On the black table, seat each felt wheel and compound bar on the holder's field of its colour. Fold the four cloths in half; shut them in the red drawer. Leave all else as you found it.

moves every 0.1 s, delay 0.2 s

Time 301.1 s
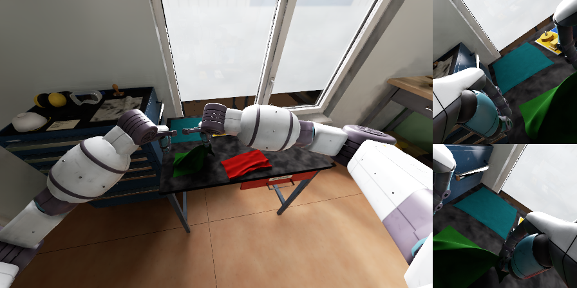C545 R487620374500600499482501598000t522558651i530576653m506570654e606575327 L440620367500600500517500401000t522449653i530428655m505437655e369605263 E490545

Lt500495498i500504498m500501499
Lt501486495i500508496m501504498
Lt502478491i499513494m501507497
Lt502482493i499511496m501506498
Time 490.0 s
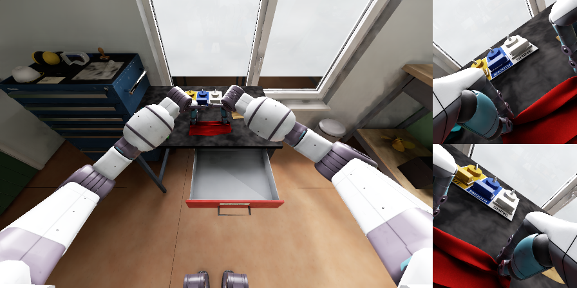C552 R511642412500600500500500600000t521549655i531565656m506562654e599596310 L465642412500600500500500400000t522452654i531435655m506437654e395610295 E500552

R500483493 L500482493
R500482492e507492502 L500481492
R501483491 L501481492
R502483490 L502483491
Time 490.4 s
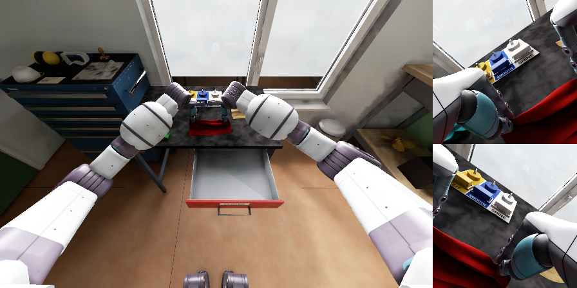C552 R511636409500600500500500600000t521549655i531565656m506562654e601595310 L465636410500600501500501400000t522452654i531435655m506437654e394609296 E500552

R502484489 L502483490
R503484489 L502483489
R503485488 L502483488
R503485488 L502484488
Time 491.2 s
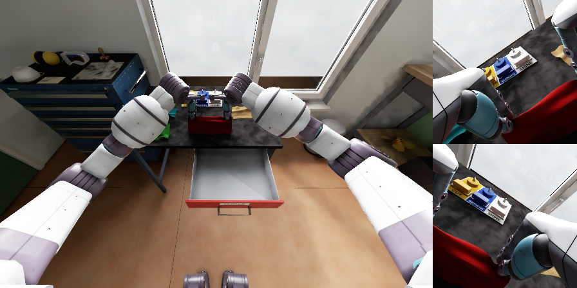C552 R513623400500600500500500600000t521549655i531565656m506562654e607591309 L467622401500600501500501400000t522452654i531435655m506437654e391607295 E500552

R504490484e510495496 L505489484
R505492483 L505491483
R505493483 L505492481
R505495482 L505494481
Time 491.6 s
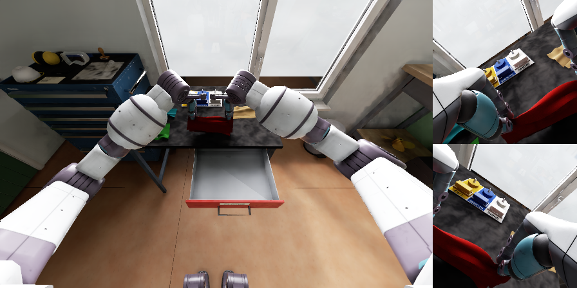C552 R514618394500600500500500600000t521549655i531565656m506562654e610590307 L468617394500600501500501400000t522452654i531435655m506437654e389606295 E500552

R504495482 L505495482
R504495485 L504496484
R503496488 L503497487
R503498492 L502497492
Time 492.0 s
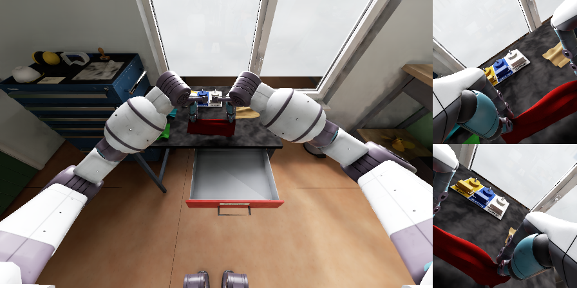C552 R516616387500600500500500600000t521549655i531565656m506562654e614590305 L470615387500600501500501400000t522452654i531435655m506437654e388607293 E500552

R501500495 L502499495
R500500498
hold
hold
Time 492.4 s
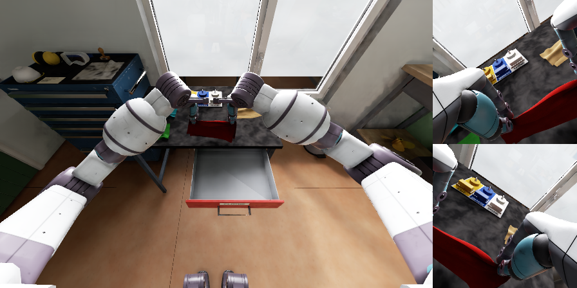C552 R517615384500600500500500600000t521549655i531565656m506562654e616590303 L471614384500600501500501400000t522452654i531435655m506437654e387607292 E500552

R500500500
hold
hold
L501499500
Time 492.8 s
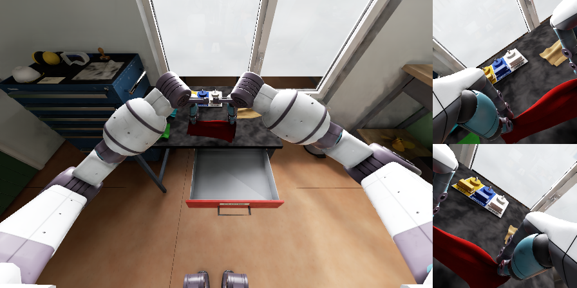C552 R517615383500600500500500600000t521549655i531565656m506562654e616590303 L471614384500600501500501400000t522452654i531435655m506437654e388607292 E500552

hold
hold
hold
hold
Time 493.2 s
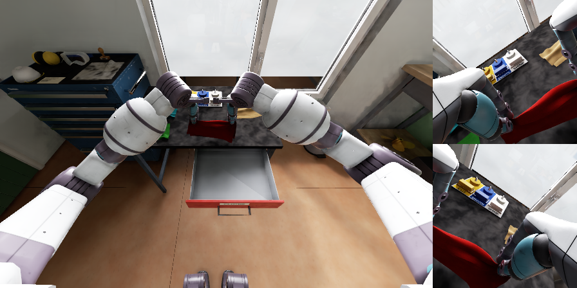C552 R517615383500600500500500600000t521549655i531565656m506562654e616590303 L472614384500600501500501400000t522452654i531435655m506437654e388607292 E500552

hold
hold
hold
L500500499
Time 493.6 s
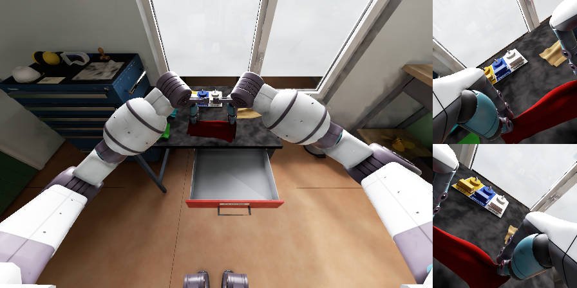C552 R517615383500600500500500600000t521549655i531565656m506562654e616590303 L472614384500600501500501400000t522452654i531435655m506437654e388607292 E500552

hold
hold
hold
hold
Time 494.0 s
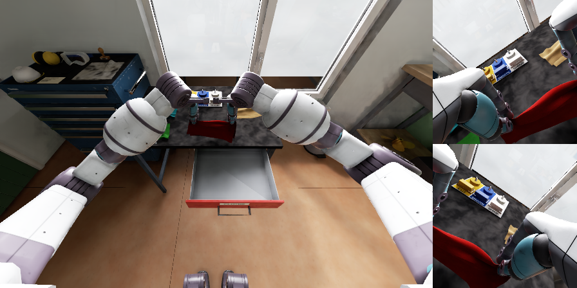C552 R517615383500600500500500600000t521549655i531565656m506562654e616590303 L472614383500600501500501400000t522452654i531435655m506437654e388607292 E500552

hold
hold
hold
hold
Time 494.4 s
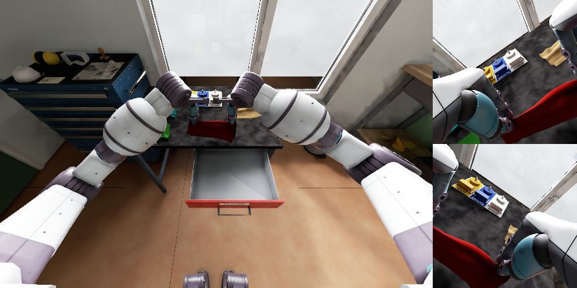C552 R517615383500600500500500600000t521549655i531565656m506562654e616590303 L471614383500600501500501400000t522452654i531435655m506437654e388607292 E500552

hold
hold
hold
hold
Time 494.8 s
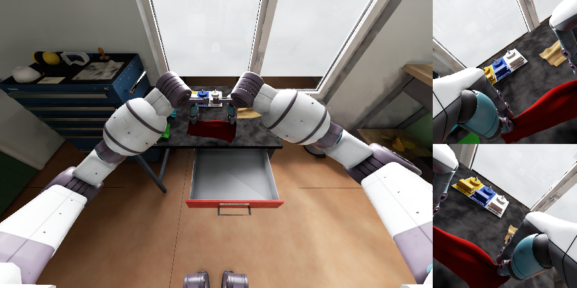C552 R517615383500600500500500600000t521549655i531565656m506562654e616590303 L472614383500600501500501400000t522452654i531435655m506437654e388607292 E500552

hold
hold
hold
hold
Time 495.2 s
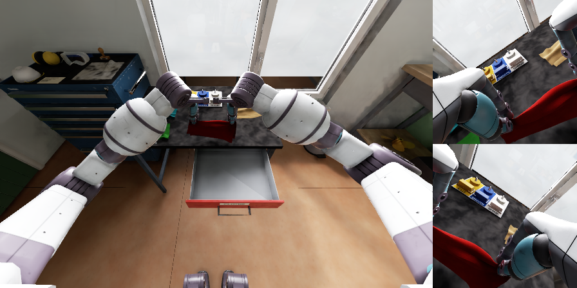C552 R517615383500600500500500600000t521549655i531565656m506562654e616590303 L472614383500600501500501400000t522452654i531435655m506437654e388607292 E500552

hold
hold
hold
hold
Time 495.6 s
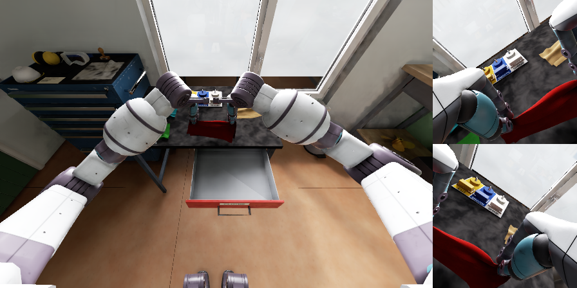C552 R517615383500600500500500600000t521549655i531565656m506562654e616590303 L472614383500600501500501400000t522452654i531435655m506437654e388607292 E500552

hold
hold
hold
hold
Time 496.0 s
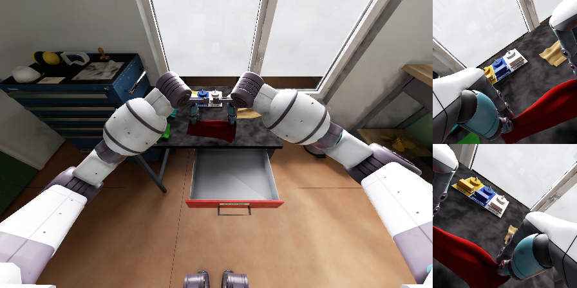C552 R517615383500600500500500600000t521549655i531565656m506562654e616590303 L472614383500600501500501400000t522452654i531435655m506437654e388607292 E500552

hold
hold
hold
hold
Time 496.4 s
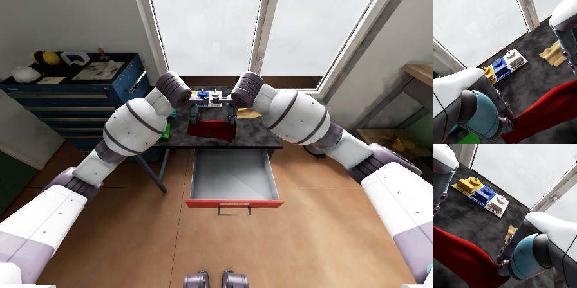C552 R517615383500600500500500600000t521549655i531565656m506562654e616590303 L472614383500600501500501400000t522452654i531435655m506437654e388607292 E500552

hold
hold
hold
hold
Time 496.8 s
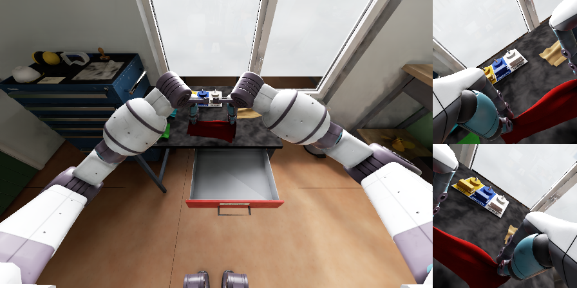C552 R517615383500600500500500600000t521549655i531565656m506562654e616590303 L472614383500600501500501400000t522452654i531435655m506437654e388607292 E500552

hold
hold
hold
hold
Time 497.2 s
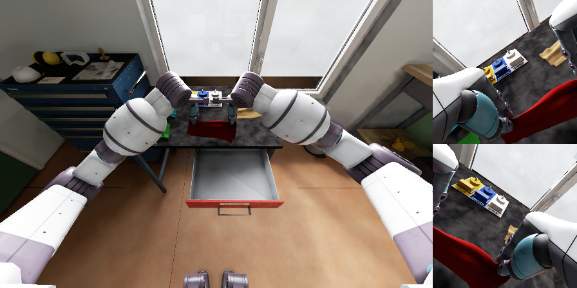C552 R517615383500600500500500600000t521549655i531565656m506562654e616590303 L472614383500600501500501400000t522452654i531435655m506437654e388607292 E500552

hold
hold
hold
hold
